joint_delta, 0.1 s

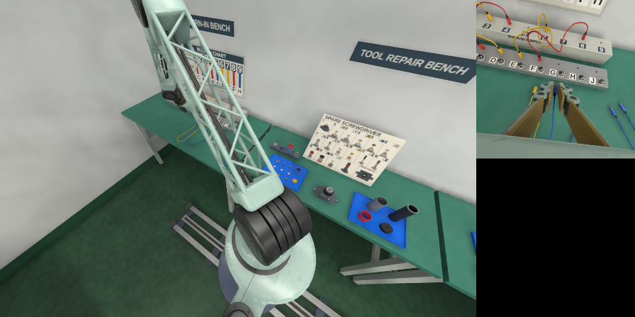R joints 23 54 94 -68 33 -58, 814 -523 936, 4 -57 -82, -100 -8 0, 12. Torso joints 224. Base. Camera 23 147 1648, 36 -52 -78, -82 -57 0

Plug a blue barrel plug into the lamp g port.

R520503447665517365488 B500500500
